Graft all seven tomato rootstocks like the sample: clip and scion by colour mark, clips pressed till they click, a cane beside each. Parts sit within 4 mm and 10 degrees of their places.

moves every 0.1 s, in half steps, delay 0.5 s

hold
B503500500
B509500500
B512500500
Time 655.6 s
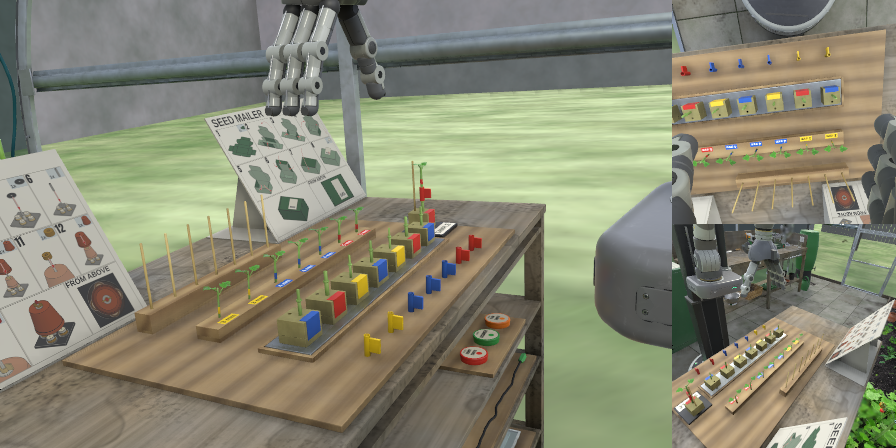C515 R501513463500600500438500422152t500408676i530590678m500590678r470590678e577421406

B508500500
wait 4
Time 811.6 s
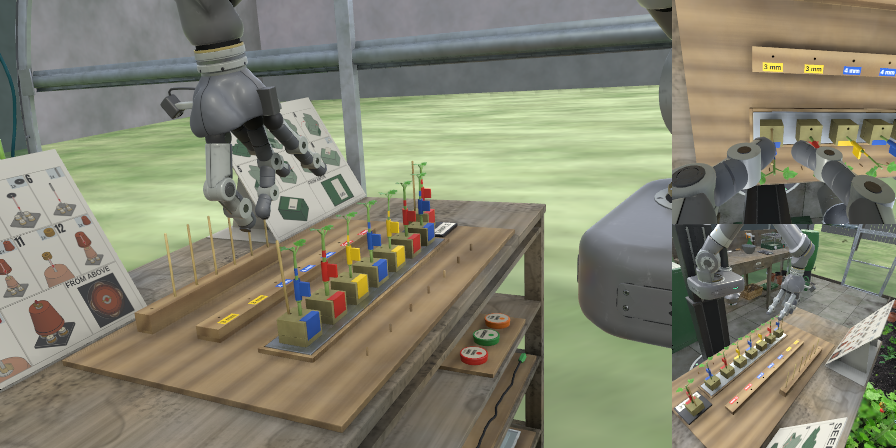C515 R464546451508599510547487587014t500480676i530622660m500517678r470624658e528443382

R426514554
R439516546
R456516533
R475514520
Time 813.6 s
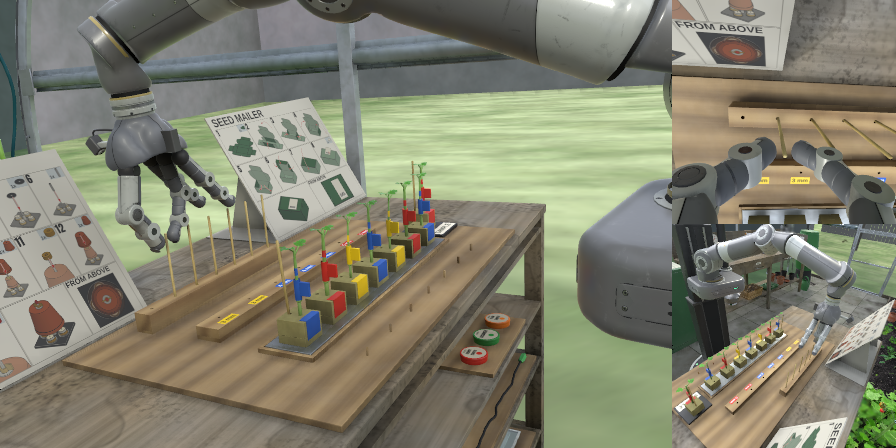C515 R432560475506600504547493588013t500481676i530622660m500517678r470624658e506478413

Rt500506500m500494500
Rt500506499m500494499
Rt500502499m500498499
Rt500504498i500502498m500494497r500500499
Ri500498501m500493497r500497503
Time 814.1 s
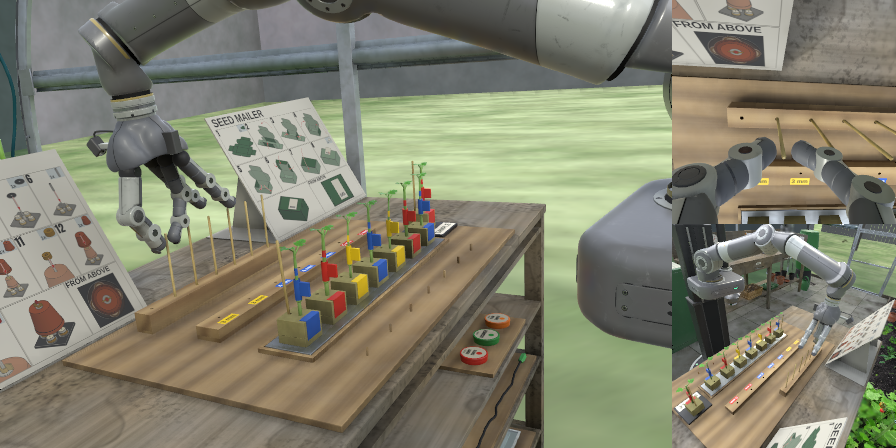C515 R432560475506600504547493588010t500483676i530622660m500515679r470623658e506478413

Ri500496503r500495504
Ri500497503r500496503
R500496500i500499500r500496503
R500492500i500501499r500495504
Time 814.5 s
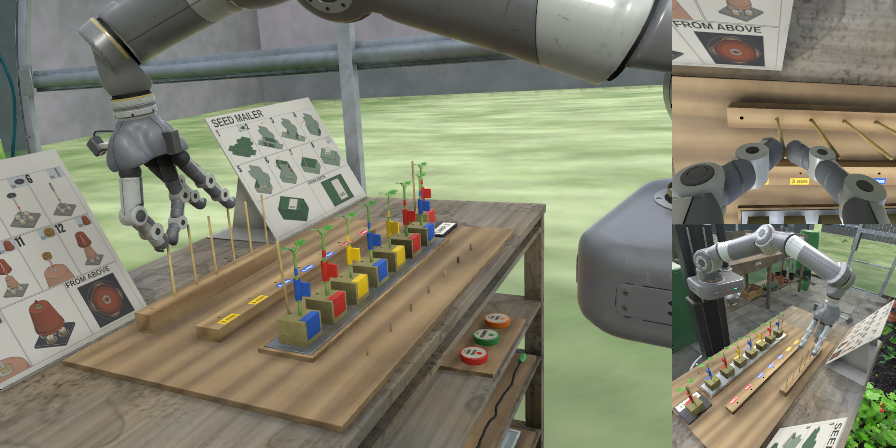C515 R432560475506600504547493588001t500487676i530621660m500511678r470623659e506478413

R500488500i500499501r500494504
R500484500i500494504r500497502
R500480500i500496503
R503482499i500499500r500498501
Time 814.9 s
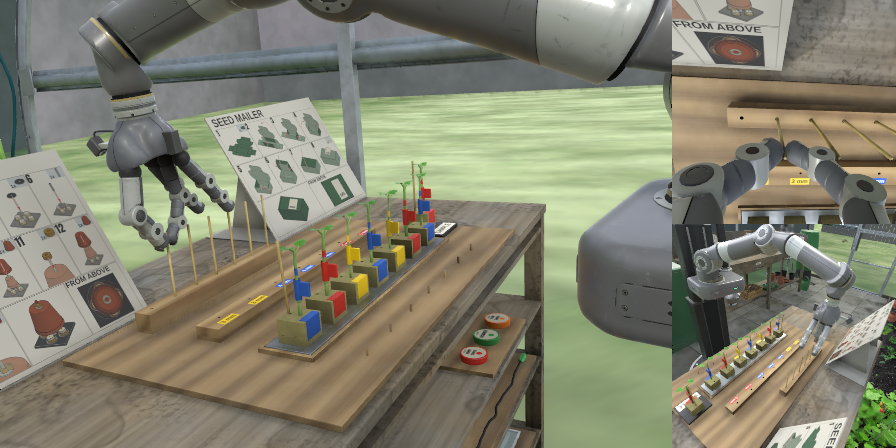C515 R432560475506600504547493588000t500487676i530614666m500511678r470616664e506478413

R502488501i500499500r500497502
R500496500
Ri500495503r500497502
hold
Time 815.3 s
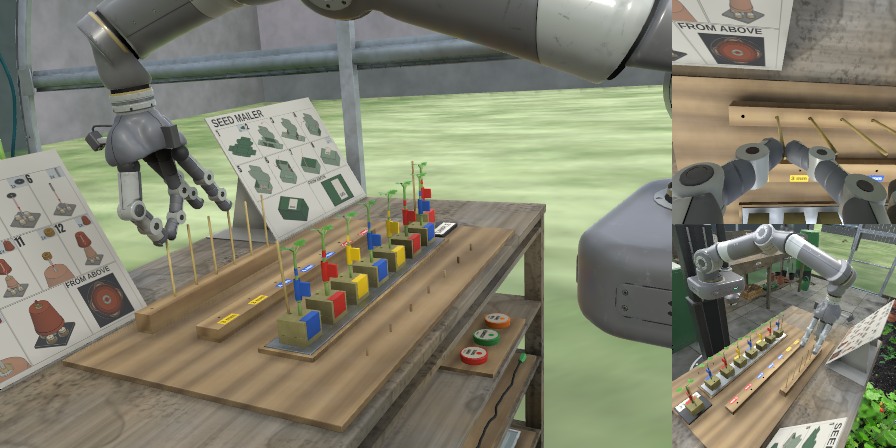C515 R432557475506600505547493588000t500487676i530611668m500511678r470611668e506476413

hold
R500492500
R500484500
R500476500
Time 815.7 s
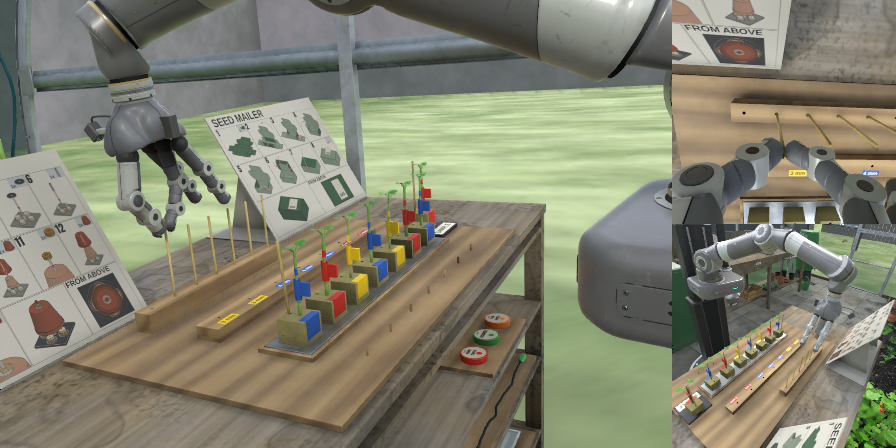C515 R432555475506600504547493588000t500487676i530609669m500511678r470609669e507476413

R506472499
R530474491e512462467
R558476481
R580480474503500499500
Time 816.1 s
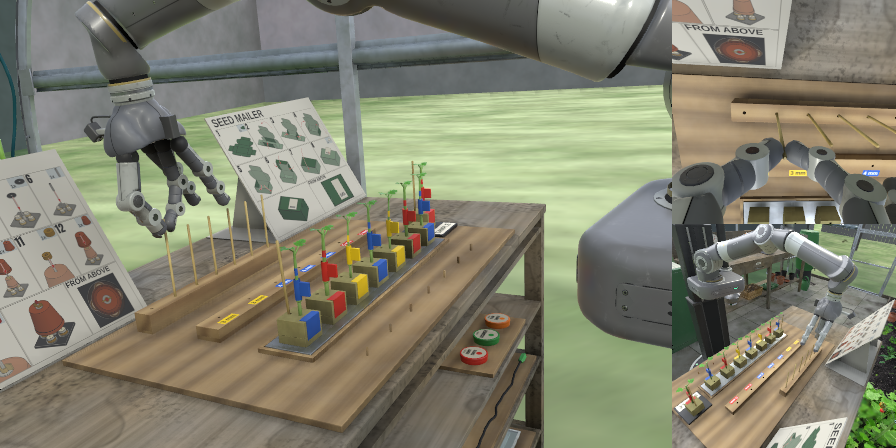C515 R432554475506600504547493588000t500487676i530606671m500511678r470607670e507476413

R594488471
R599496470503500499500
R599498467503500499500
R599496467504500498500
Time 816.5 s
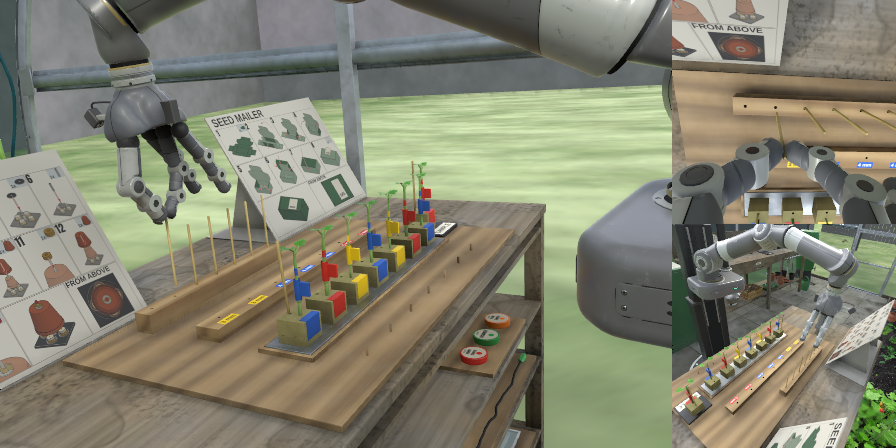C515 R437548474506600504547493588000t500487676i530606671m500511678r470607670e510467407

R600498468
R597500469502500497500
R593502472
R573510476502500497500
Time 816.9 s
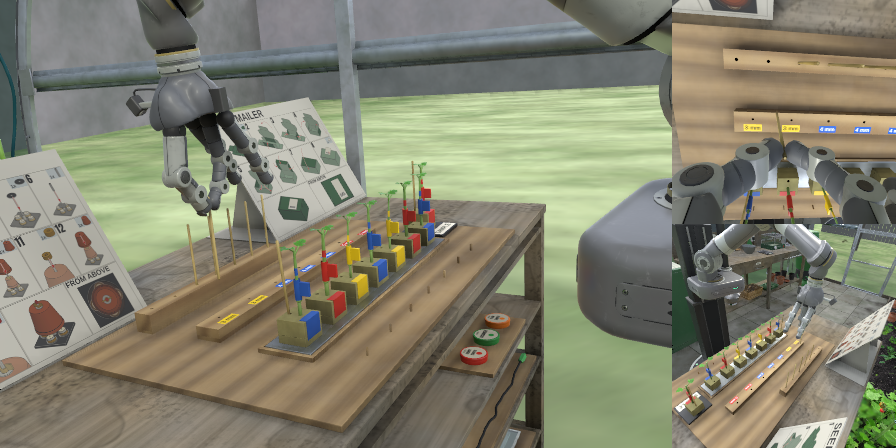C515 R457546467505600506547492588000t500487676i530606671m500510678r470607670e522449393

R546518485
R522516493
hold
R502500501
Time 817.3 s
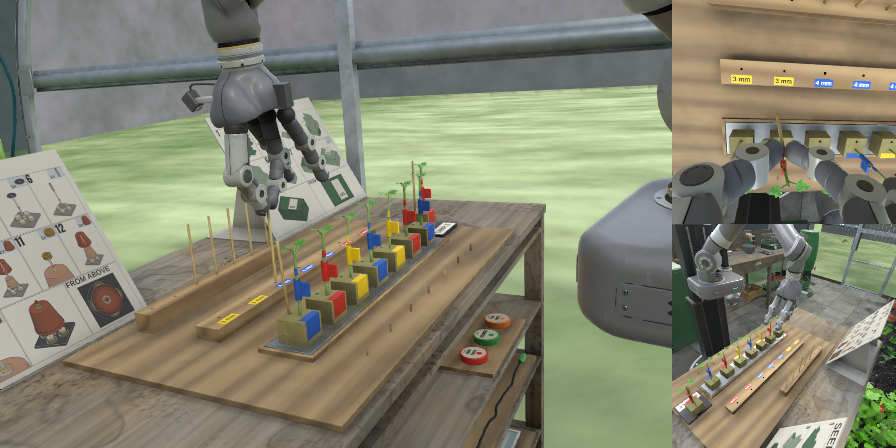C515 R478546460505600508547490588000t500487676i530606671m500510678r470607670e536436386

R500498500500500500500
R500500500
hold
hold
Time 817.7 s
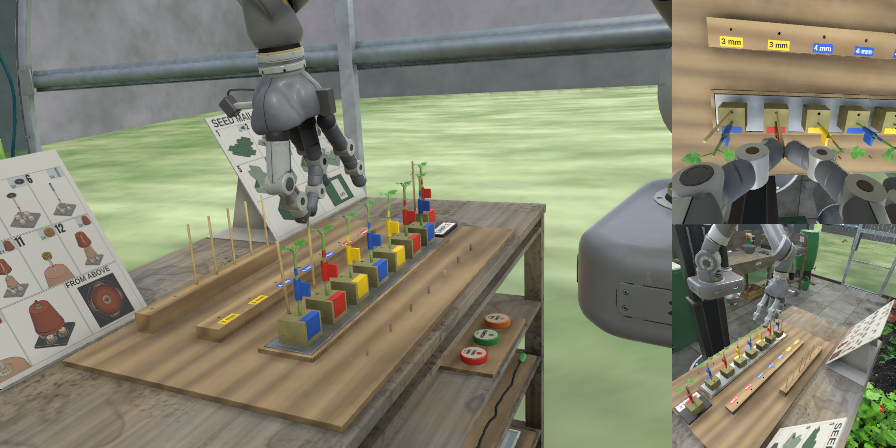C515 R487549457506599509547489588000t500487676i530606671m500510678r470607670e540433384

R497502501
R497506501
R498508499
R500506500
R502504501
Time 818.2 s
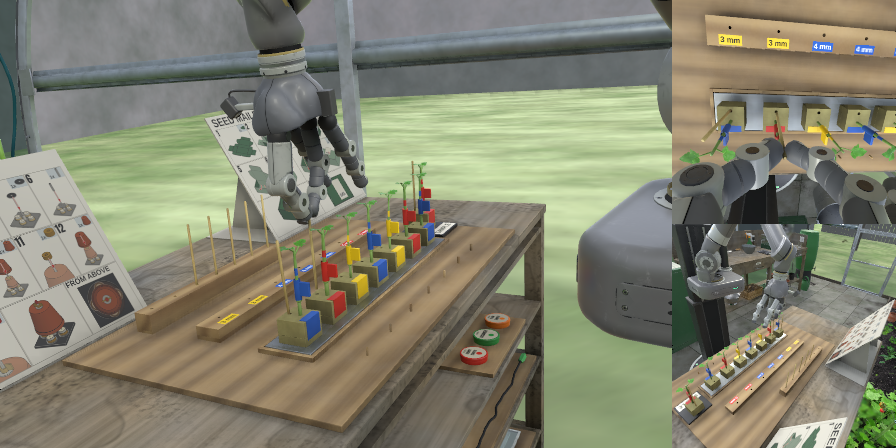C515 R487549457506599509547489588000t500487676i530606671m500510678r470607670e540433385

hold
hold
R500502500
R498506499
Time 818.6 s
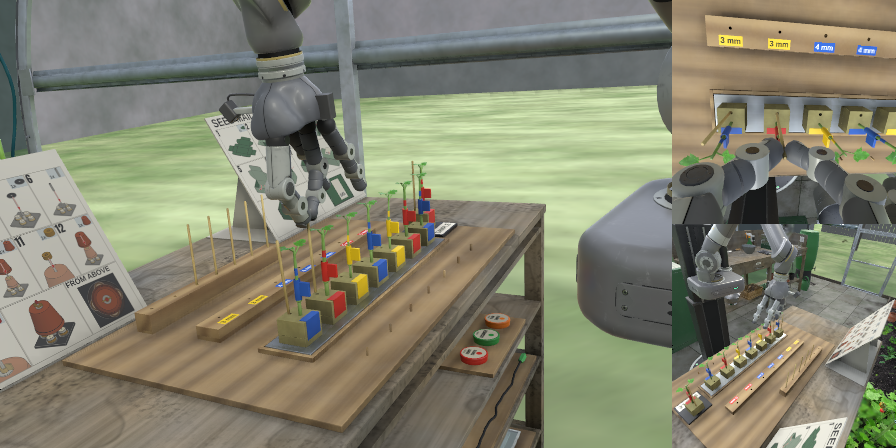C515 R487550457506599509547489588000t500487676i530606671m500510678r470607670e539434385

R498512499
R498516499
R498516499500502500500e487510494
R500514500
R500510500
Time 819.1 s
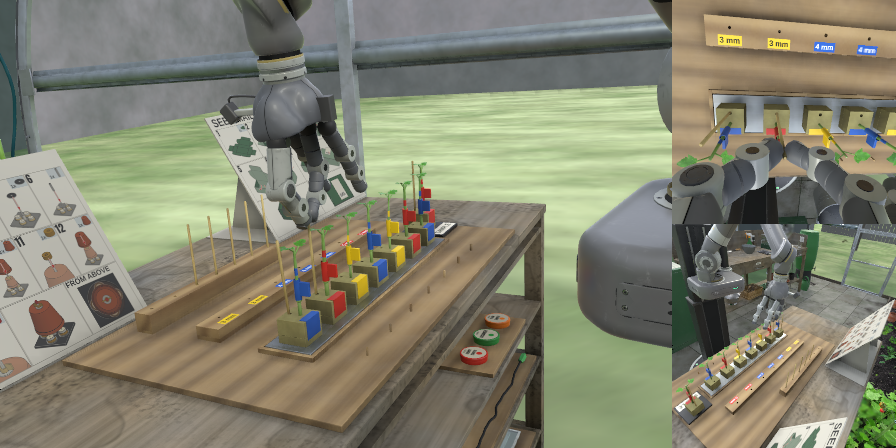C515 R487551457506599509547489588000t500487676i530606671m500510678r470607670e538434385

R500506500
hold
hold
hold
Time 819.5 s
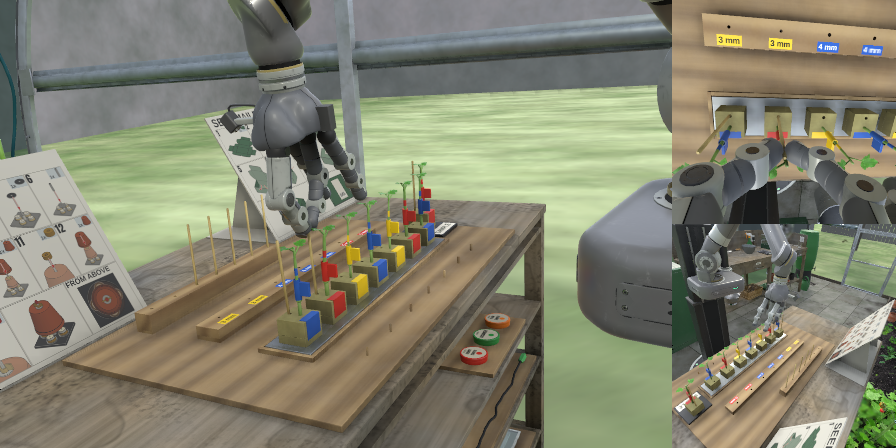C515 R487554457506599509548489587000t500487676i530606671m500510678r470607670e536436384

Rt500502499m500497499
Rt500501500m500499500
Rt500498500m500502500
Rt500497500m500503500
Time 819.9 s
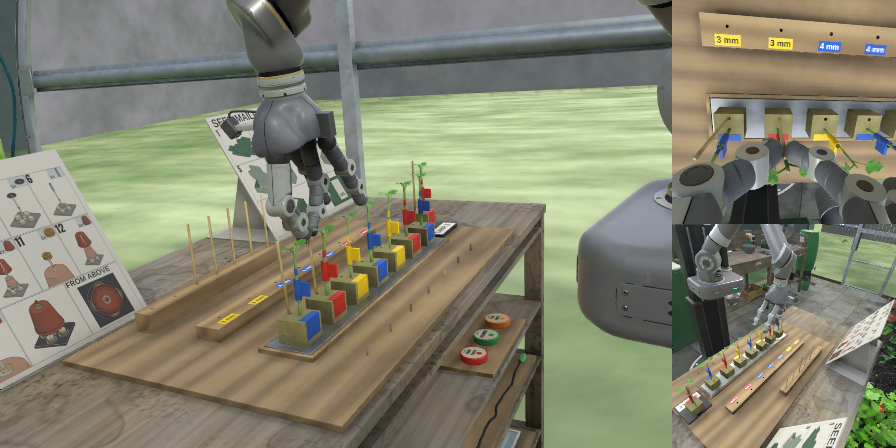C515 R487556457506599509548489587001t500487676i530606671m500511678r470607670e536436384

Rt500496500m500504500
Rt500495500i500505497m500505500r500505497
Ri500512492r500511492
Ri500514490r500513491
Ri500512491r500511491
Ri500508493r500508494
Ri500505496r500505496
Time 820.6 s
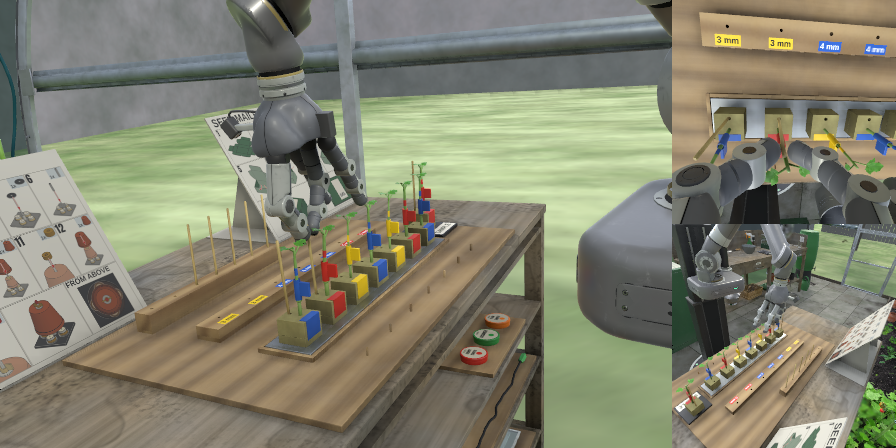C515 R487556457506599509548489587009t500483676i530606670m500515678r470608670e536436384

Ri500503497
Rr500501499
hold
R502494501
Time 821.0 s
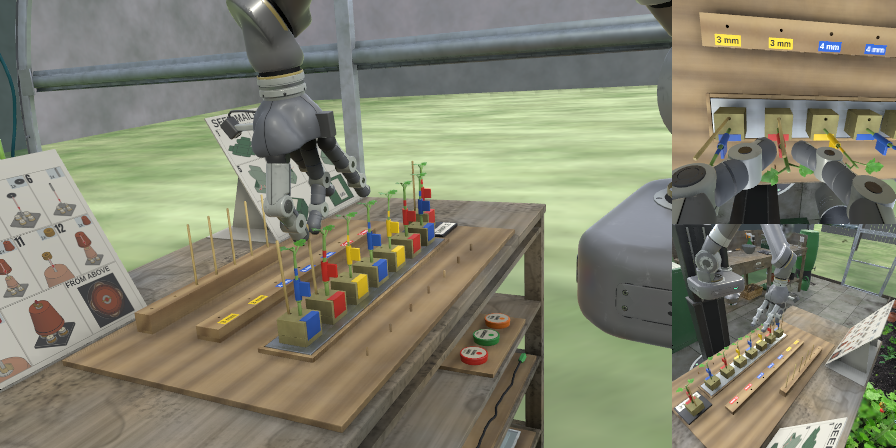C515 R487556457506599509548489587013t500481676i530621660m500517678r470622660e536436384

R502484501i500503497
R500470500i500503497
R500460500i500503497
R482462510i500503497
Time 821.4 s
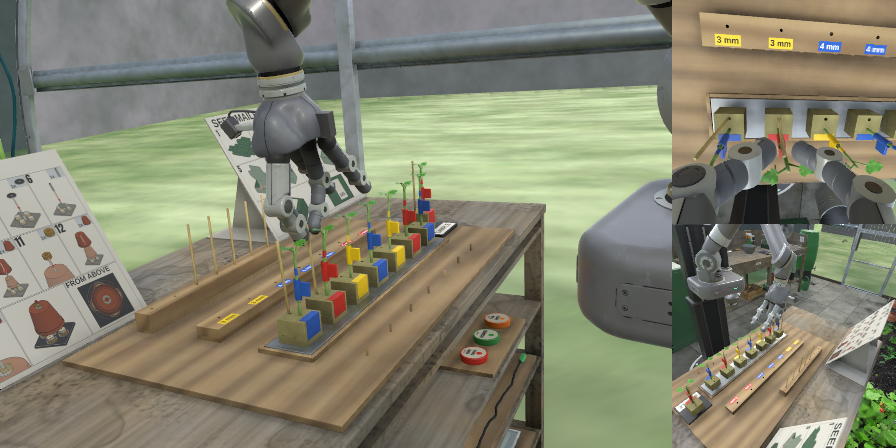C515 R487555457506599509548489587013t500481676i530620661m500517678r470624658e536436384

R447474530i500503497
R423490545498500499500i500503497
R415502552
R415506552497500501500i500505496
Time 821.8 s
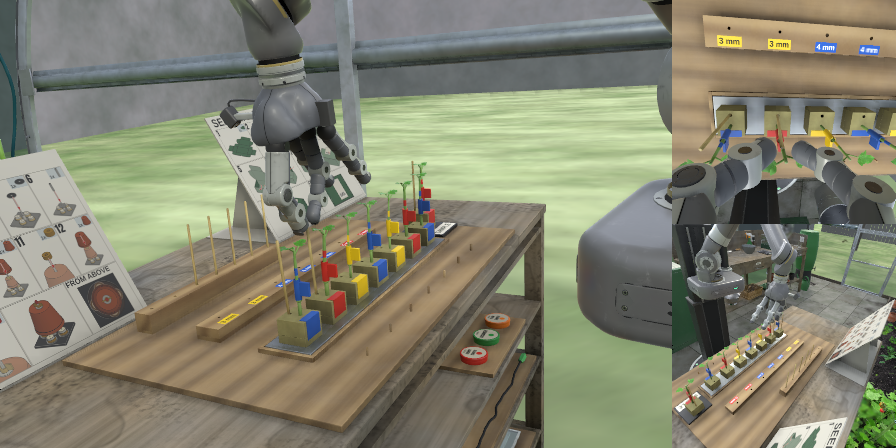C515 R486548457506599509548489587013t500481676i530618663m500517678r470624657e539434384

R416508550
R414510551498498503500i500505496
R414510551498498503500i500505496
R418512551i500504496
